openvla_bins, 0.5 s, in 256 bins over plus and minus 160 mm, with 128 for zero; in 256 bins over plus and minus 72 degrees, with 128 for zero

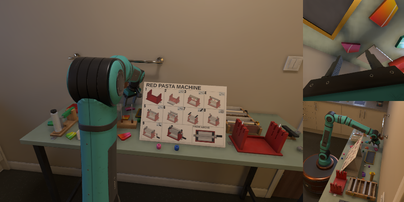R -153 12 1067, -28 75 60, -68 28 -67, 70. Base. Camera 1343, 3 -91 -41

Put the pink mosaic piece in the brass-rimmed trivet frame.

128 130 128 128 128 128 162 128 128 128
